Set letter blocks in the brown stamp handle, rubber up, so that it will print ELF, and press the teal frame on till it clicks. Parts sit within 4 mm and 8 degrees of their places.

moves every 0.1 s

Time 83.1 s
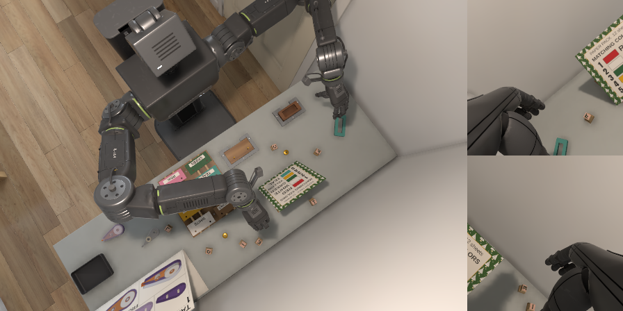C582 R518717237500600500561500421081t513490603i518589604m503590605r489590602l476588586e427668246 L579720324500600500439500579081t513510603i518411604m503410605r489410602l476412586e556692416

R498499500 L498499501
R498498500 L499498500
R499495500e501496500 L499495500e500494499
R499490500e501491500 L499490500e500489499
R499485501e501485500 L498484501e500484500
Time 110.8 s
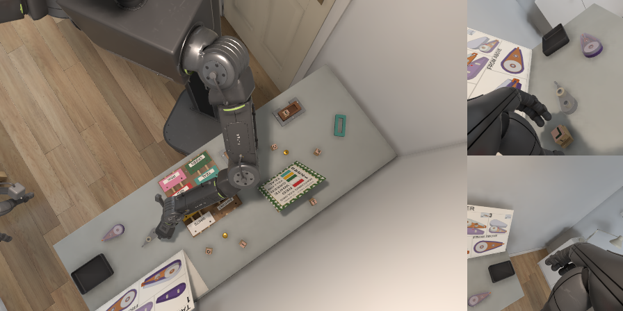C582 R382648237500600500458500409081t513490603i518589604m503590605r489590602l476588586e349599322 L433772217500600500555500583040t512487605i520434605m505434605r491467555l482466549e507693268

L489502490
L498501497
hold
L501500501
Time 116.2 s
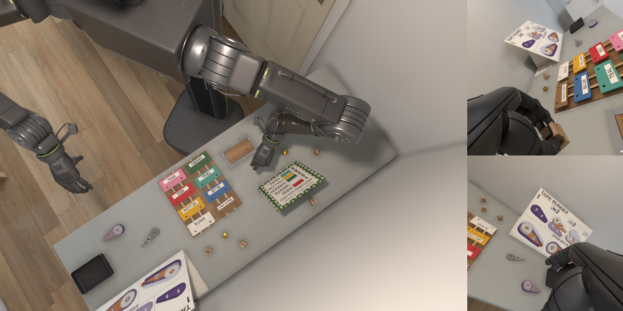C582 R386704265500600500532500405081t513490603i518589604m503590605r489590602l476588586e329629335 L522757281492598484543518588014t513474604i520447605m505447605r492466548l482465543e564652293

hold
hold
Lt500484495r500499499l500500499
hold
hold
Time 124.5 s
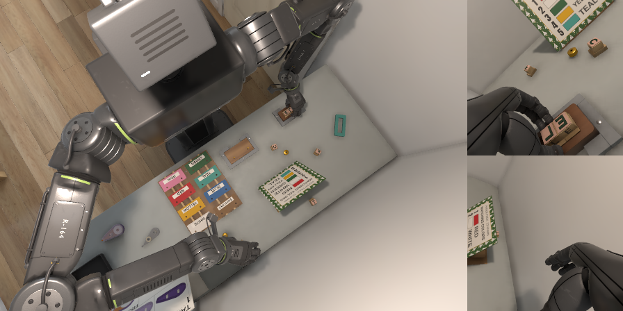C582 R504704214500600500598500478081t513490603i518589604m503590605r489590602l476588586e415628202 L561780340499600499442500582028t513481605i520441605m505441605r491466552l482466547e567668382

L499485501r500500502l500500501
L503475495l500500501
L510469484500501500500r500500502l500500501
L519471468500504500500t500506500i500495500m500495500r500500502
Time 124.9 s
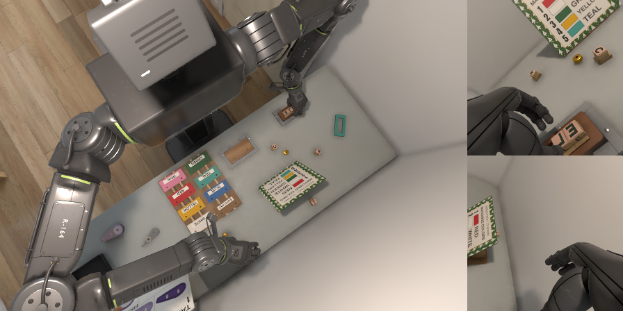C582 R504704214500600500598500478081t513490603i518589604m503590605r489590602l476588586e415628202 L563773338499600499443500582028t513481605i520441605m505440605r491466554l482466549e570662381

L529478454500508500500i500494500m500494500
L533487446500515500500l501500501
L535493445500522500500
L531497450500528500500t500501500i500499500m500499500
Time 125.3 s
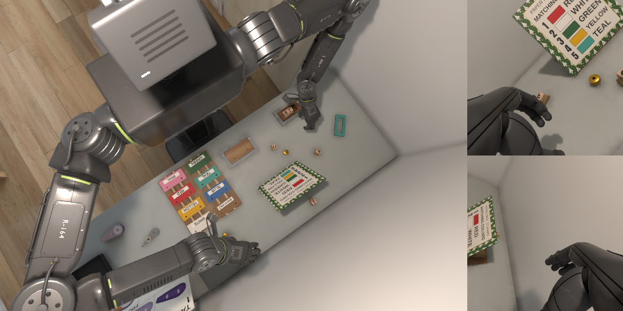C582 R504704214500600500598500478081t513490603i518589604m503590605r489590602l476588586e415628202 L572768323499600500453500588039t513486605i520435605m505435605r491466555l482466549e574659377

L527499456500532500500l500501501
L523501462499534499500
L520501466499535499500
L517503471500535499500
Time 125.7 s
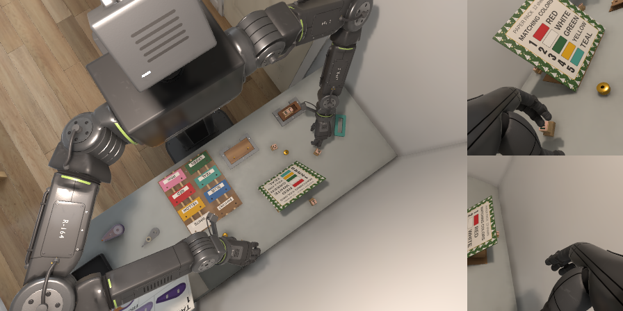C582 R504704214500600500598500478081t513490603i518589604m503590605r489590602l476588586e415628202 L582769307500600500494500600040t513487605i520434605m505434605r491466555l482467550e576664372

L516504474500535500500
L514505478500534500500
L512505480500532500500
L509506484500527500500
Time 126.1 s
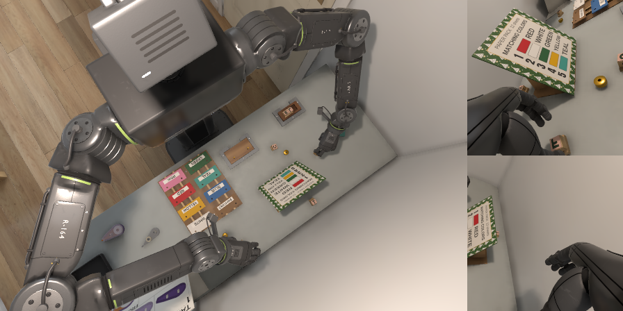C582 R504704214500600500598500478081t513490603i518589604m503590605r489590602l476588586e415628202 L588771298500600500535500594040t513487605i520434605m505434605r491466555l482467550e577671363

L507506488500521500500
L504504493500514500500
L501502497
L500500499500503499500
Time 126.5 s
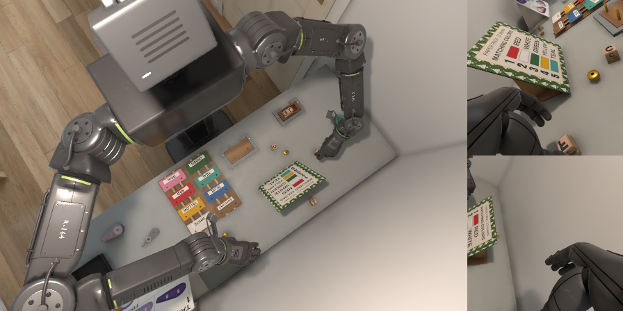C582 R504704214500600500598500478081t513490603i518589604m503590605r489590602l476588586e415628202 L590772295500600500553500585040t513487605i520434605m505434605r491466555l482467550e577676357

hold
hold
hold
L499508500t500495500i500505500m500505500
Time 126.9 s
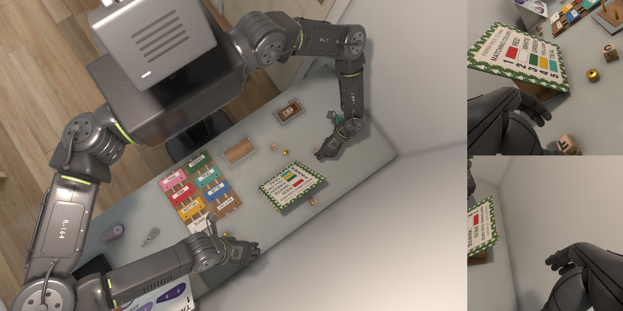C582 R504704214500600500598500478081t513490603i518589604m503590605r489590602l476588586e415628202 L590773295500600500554500584040t513487605i520434605m505434605r491466555l482467550e577676357

L500516500i500502500m500503500l500500499
L500523500500499500500t500498500
L500524500t500498500i500501500m500502500
L499520501t500491498i500505499m500505498r500500499
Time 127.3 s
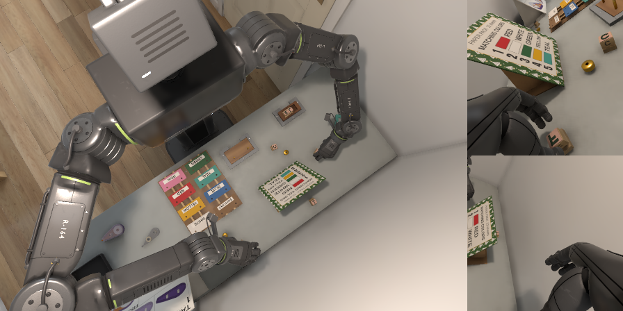C582 R504704214500600500598500478081t513490603i518589604m503590605r489590602l476588586e415628202 L590780294500600500554500584032t513482605i520438605m505438605r491466555l482467550e574682353

L499514501t500498500i500501500m500501500r500501500l501500500
Lt500501500i500501500r500500501
Lr500500501
hold
Lt500501500
L499499500
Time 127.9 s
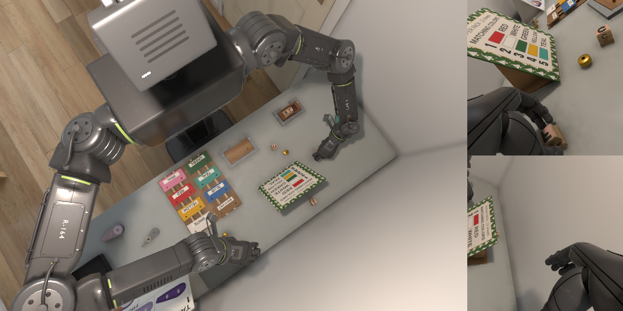C582 R504704214500600500598500478081t513490603i518589604m503590605r489590602l476588586e415628202 L590783295500600500553500585030t513482604i520439605m505439605r492466556l482467550e573685351

Lt500498500i500502500m500503500
Lt500496500i500504500m500505500
Lt500496500m500505500
Lt500496500i500504500m500505500
Lt500496500i500504500m500505500
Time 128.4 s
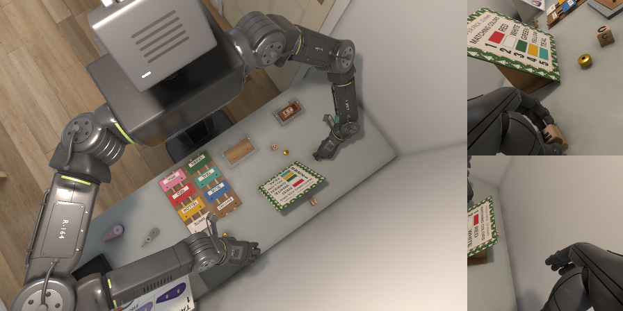C582 R504704214500600500598500478081t513490603i518589604m503590605r489590602l476588586e415628202 L590783295500600500553500585021t513478604i520444605m505444605r492466556l482467550e573685351

Li500504500m500505500
Lt500497500i500504500m500506500
Lt500501500i500504500m500500499
Lt500496499i500501500m500502499
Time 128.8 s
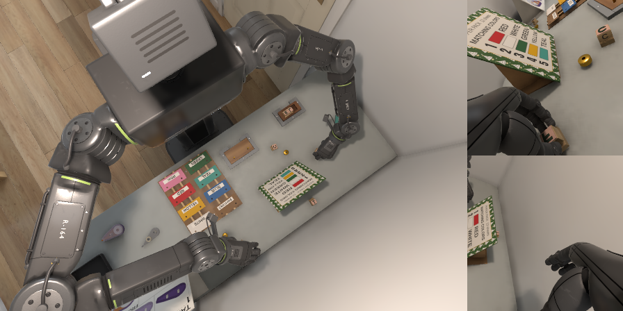C582 R504704214500600500598500478081t513490603i518589604m503590605r489590602l476588586e415628202 L590783295500600500553500585017t513477605i520448605m505448606r492466556l482467550e573685351

Lt501488497i499503499m500505498r500500498l500500499
Lt502481494i499506498m499508497l500500498
Li499507497m499509496r500500497
L499498500t501482494i499509497m499510496l501500498
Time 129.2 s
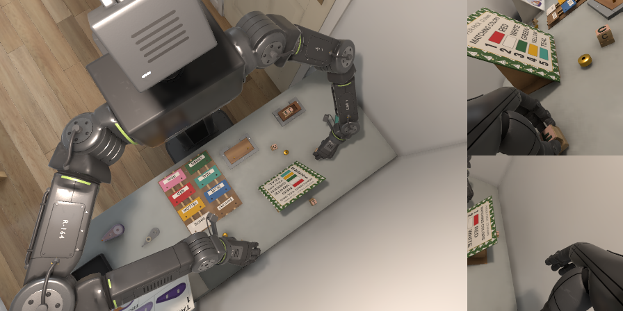C582 R504704214500600500598500478081t513490603i518589604m503590605r489590602l476588586e415628202 L590783295500600500553500585014t513475604i520447605m505448605r492466554l482467548e573685351

L499489500r500500498l501499498
L499478501500501500500r500500498
L496469507500508500500r500500498l500500498
L493466514499516501500
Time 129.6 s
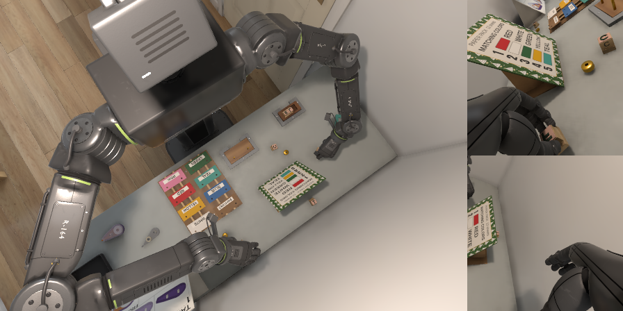C582 R504704214500600500598500478081t513490603i518589604m503590605r489590602l476588586e415628202 L590777295500600500556500583014t513475604i520448605m505449605r492466551l483466546e575680354

L489471522499525502500r500500498l500500498
L486479528498532503500
L484487531498536503500
L484492532498537504500r500499498l500499499
